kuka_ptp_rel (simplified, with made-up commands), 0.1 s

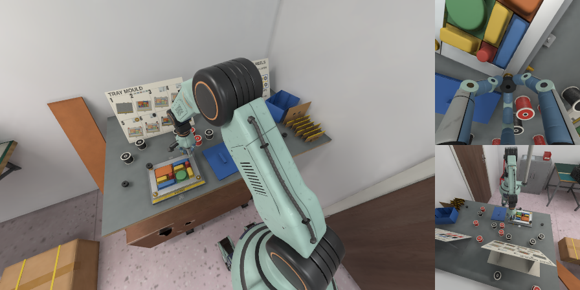R joints -14 36 93 -3 43 20, 511 127 888, 0 0 -100, 100 -7 0, 22, tips 0 -18 146, 17 9 146, -17 11 147. Torso joints 278. Base. Head -25 52. Camera 41 179 1521, 56 -26 -79, -42 -91 0

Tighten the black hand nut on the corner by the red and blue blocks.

PTP_REL {A1 0.03, A2 -0.02, A3 0.05, A4 0.00, A5 -0.02, A6 2.07}
GRIP(7.3)
